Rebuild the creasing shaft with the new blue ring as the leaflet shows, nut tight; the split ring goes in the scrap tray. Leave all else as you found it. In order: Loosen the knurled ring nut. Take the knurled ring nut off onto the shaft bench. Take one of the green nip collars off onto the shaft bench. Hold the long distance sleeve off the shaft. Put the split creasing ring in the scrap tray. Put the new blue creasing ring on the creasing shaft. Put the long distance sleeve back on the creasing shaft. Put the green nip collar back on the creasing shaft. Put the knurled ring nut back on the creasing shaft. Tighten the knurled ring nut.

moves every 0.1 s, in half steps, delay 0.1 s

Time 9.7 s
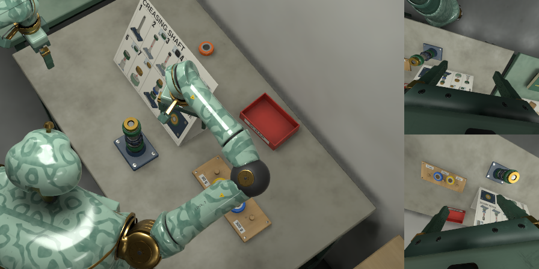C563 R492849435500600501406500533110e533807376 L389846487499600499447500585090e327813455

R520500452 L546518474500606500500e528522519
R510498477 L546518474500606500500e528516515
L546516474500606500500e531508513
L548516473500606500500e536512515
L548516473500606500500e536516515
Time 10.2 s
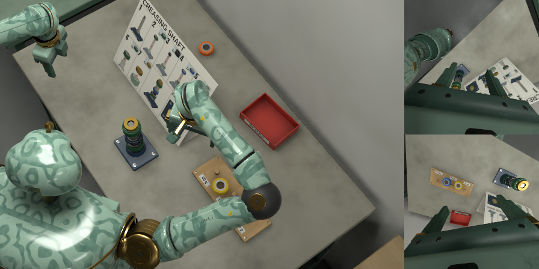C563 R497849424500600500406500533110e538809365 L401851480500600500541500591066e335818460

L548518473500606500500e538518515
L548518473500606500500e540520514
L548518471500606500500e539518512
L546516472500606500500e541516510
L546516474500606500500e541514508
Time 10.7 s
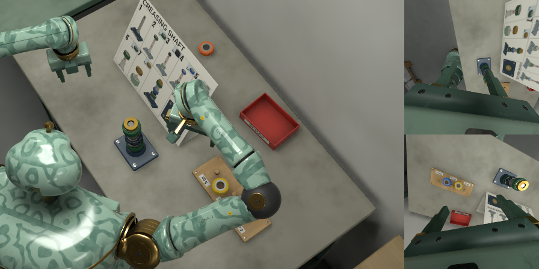C563 R497849424500600500406500533110e537809365 L414856473500600500599500517066e345823464

L548518473500608500500e545518508
L548518473500606500500e545516506
R500500498 L546516474500606500500e543516504
L546518472500606500500e547520504
L548518473500606500500e546520502
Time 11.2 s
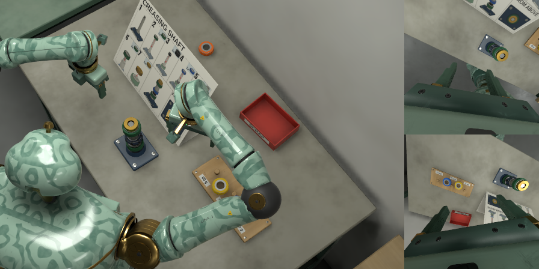C563 R497849424500600500406500533110e537809365 L427861466500600500569500428066e357827465

L548518473500606500500e548520500
L546516474500606500500e546518498
L546516472500606500500e548518496
L546516474500606500500e550528495
L546516474500602500500e554538493
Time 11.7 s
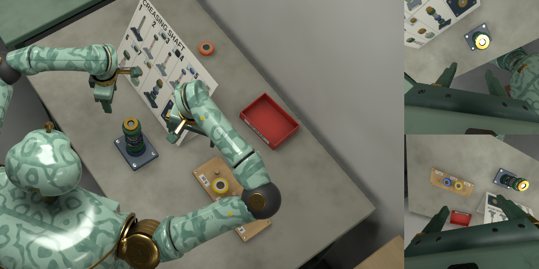C563 R497849424500600500406500533110e537809365 L439865459500600500479500402066e370832465

L542518476500596500500
L534512479500578500500
L525510484500558500500
L513504491502532500500
hold
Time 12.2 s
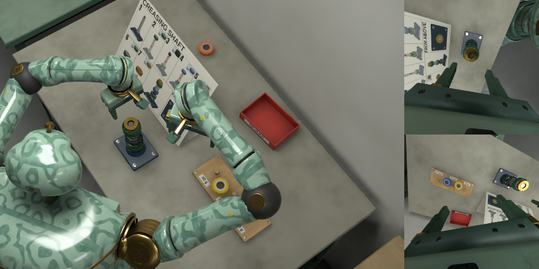C563 R497849424500600500406500533110e537809365 L449869453500600499416500446066e382841463

hold
hold
hold
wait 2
L500512498
L502530498500498500500
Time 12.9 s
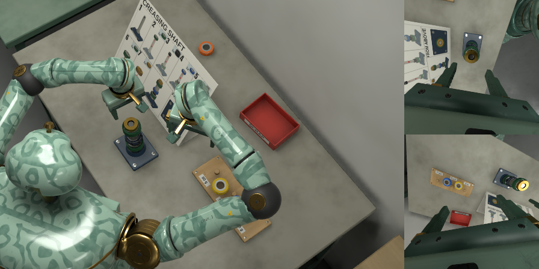C563 R497849424500600500406500533110e537809365 L450869453500600500414500449066e383841463

L504556498500494500500
L504574498500492500500
L502572496500492500500
L502558498
L500542498500498500500
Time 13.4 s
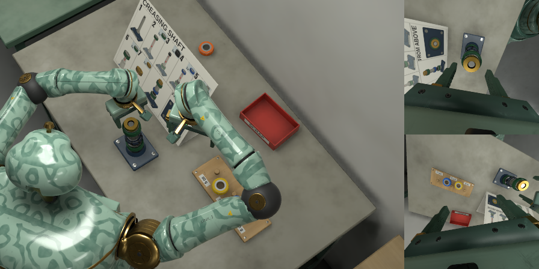C563 R497849424500600500406500533110e537809365 L451884452500600500417500445066e383854462

L500532498
L500516500
hold
hold
L498500498500500500460
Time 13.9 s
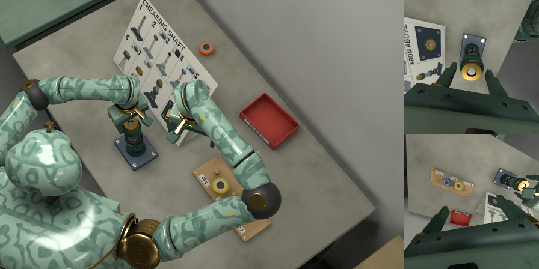C563 R497849424500600500406500533110e537809365 L451891452500600500417500444066e383860461

L498500498500500500460
L500500500500500500460
L500498498500500500490
L500498498500500500490
L500498498500500500490
hold
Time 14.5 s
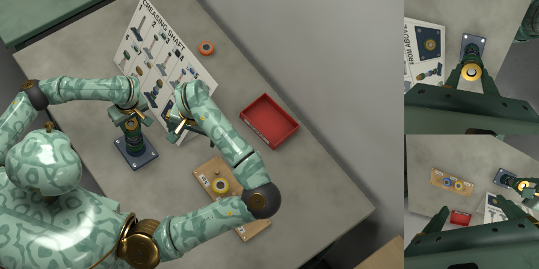C563 R497849424500600500406500533110e537809365 L451891452500600500417500444043e383860461

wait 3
L500498498500470498500e498498500
L498498500500438498500
L498498500500412498500
L498498500502396498500
L498498500502388500500
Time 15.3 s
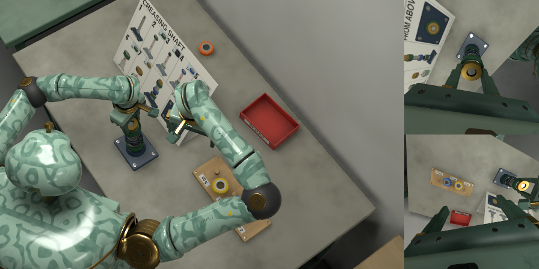C563 R497849424500600500406500533110e537809365 L451891452500600499452500412043e382857462

L498498500502388500500e493460507
L498498500502388500500
L498498500502388498500
L498498500502388498500
L498498500500388500500
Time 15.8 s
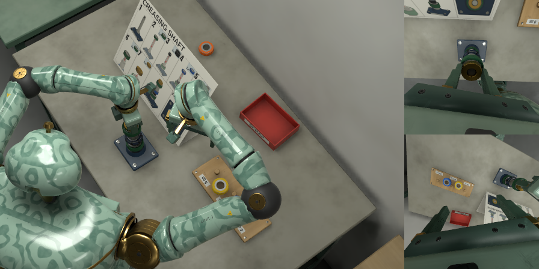C563 R497849424500600500406500533110e538809365 L451891452501600500550500413043e380847464

L498498500500388500500
L498498500500388500500
L498498500500388500500
L498498500500388498500
L498498500500388498500
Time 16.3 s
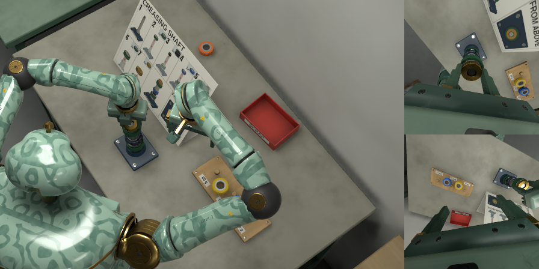C563 R497849424500600500406500533110e538809365 L451891452500600500600500498043e379835463

L498498500500390498500
L498498500502388498500
L498498500502388498500
L498498500502388498500
L498498502500388500500
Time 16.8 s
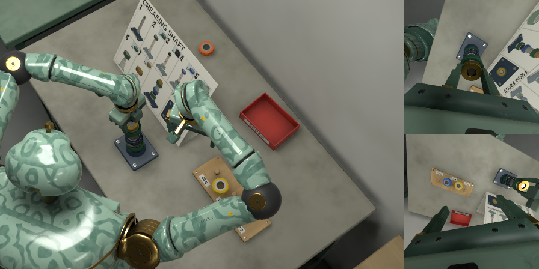C563 R497849424500600500406500533110e538809365 L451891452500600499554500584043e379824461

L498498502500390500500
L498498502502388500500
L498498502502388500500
L498498502502388500500
L498498504502388500500
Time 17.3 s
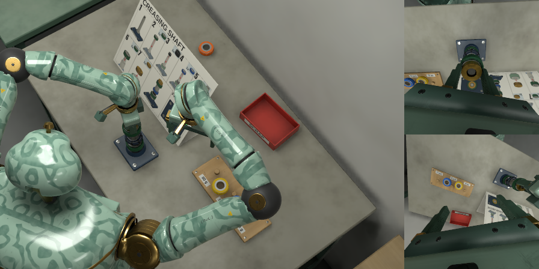C563 R497849424500600500406500533110e537809365 L451891452500600499456501590043e381813456

L498498504502390500500e504474484
L498498504502388498500e503488492
L496498504502388498500e500496498
L496498504502388498500e498498500
L496498504502390498500e496504504
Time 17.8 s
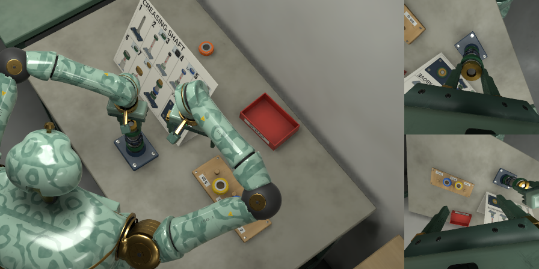C563 R497849423500600500406500533110e538809365 L451891452500600500400500510043e383807453

L496498504500390498500
L496498504500390498500
L496498504502404500500
L496498504502424500500
L496498504502456500500
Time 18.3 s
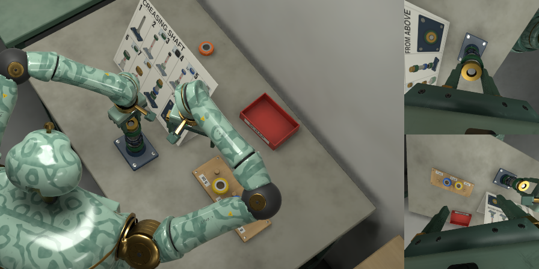C563 R497849423500600500406500533110e538809365 L451891452500600499433499425043e385803449

hold
L496498504502498502500
hold
hold
L496498504502502500513
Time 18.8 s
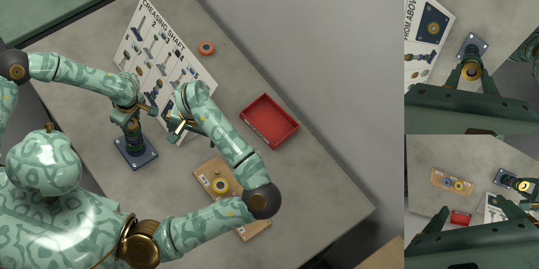C563 R497849423500600500406500533110e537809365 L451891452500600499444499417043e386801448

hold
L496498504
hold
L500498498502506502500
L500500498500530502500
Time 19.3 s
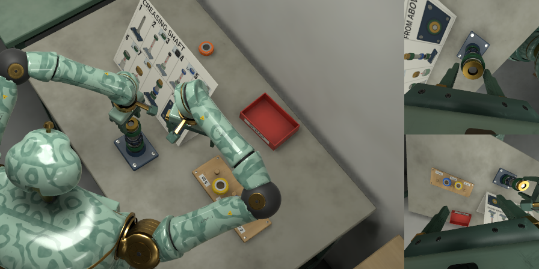C563 R497849424500600500406500533110e537809365 L450891453500600500444500417056e386801448

L500500498500560500500
L498500500500586500500
L498500498500602502500
L500500498500610502500
L500500500500612502500
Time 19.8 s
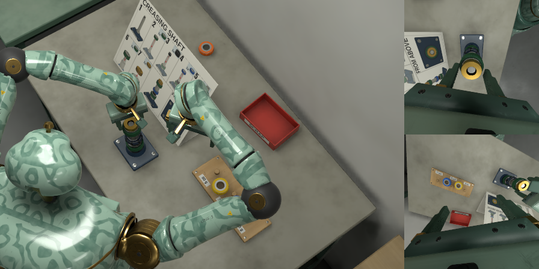C563 R497849424500600500406500533110e538809365 L450891452500600500404500472056e383807453

L500500500500610500500
L500502500500612500500
L498500498500610502500
L498500498500610502500
L500500498500612502500
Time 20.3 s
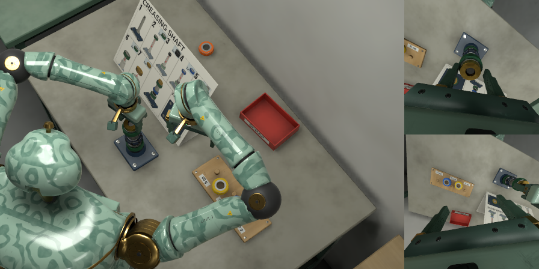C563 R497849424500600500406500533110e538809365 L450891452500600500426500567056e379819460

L500500498500612502500
L500500500500610500500
L500500500500610500500
L500500500502612502500
L500500498502612502500
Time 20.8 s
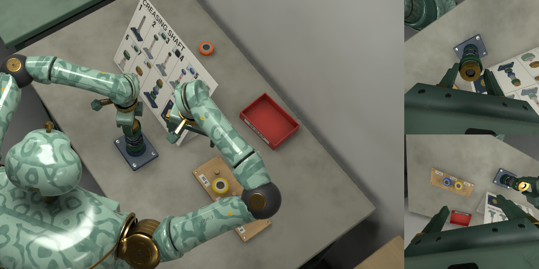C563 R497849424500600500406500533110e538809365 L450891453500600500518500598056e378831463

L500500498500612502500
L500500498500610502500
L500500498500612502500
L500500498500612500500
L500500498500612500500
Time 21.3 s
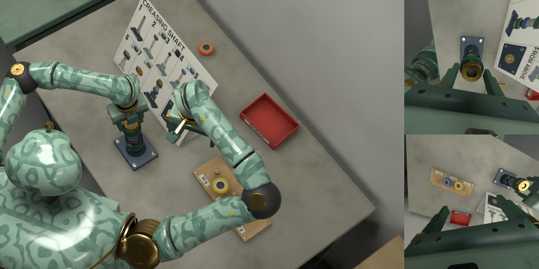C563 R497849424500600500406500533110e538809365 L451891452500600500594500535056e379841464

L500500500500610502500e508544497
L500500498500610502500
L500500498500610502500
L500500498500612500500
L500500498500612500500
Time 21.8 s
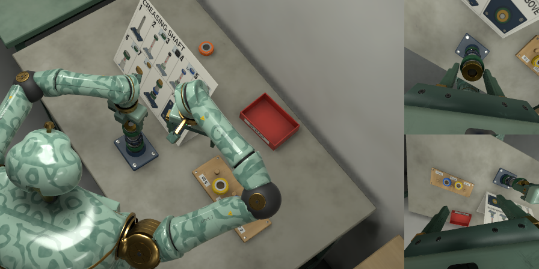C563 R497849424500600500406500533110e537809365 L451891452500600500579500439056e380852463

L498500500500610502500e505524493
L498500500502610502500e502506498
L500498500500612502500e500500500
L500500498500610502500e500502500
L500498498500610500500
